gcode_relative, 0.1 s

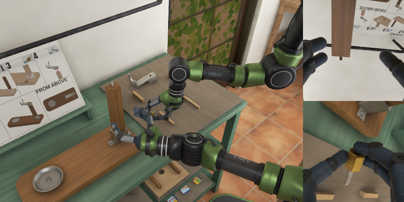R 538 -46 103, 62 26 -74, 75 7 66, 10, tips 0 -15 144, 12 8 144, -12 17 147. L 556 128 245, 88 -48 1, 48 88 -2, 72, tips 0 45 145, 12 -44 147, -12 -44 147. Base. Camera 264 657 859, 27 -69 -67, -94 -35 -1

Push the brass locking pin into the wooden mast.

T1 G91 G1 X-0.4 Y24.7 Z-3.3 A-1.9 B-3.9 C8.7 S0.0
T2 G91 G1 X0.0 Y0.0 Z0.0 A0.0 B0.0 C0.0 S71.7
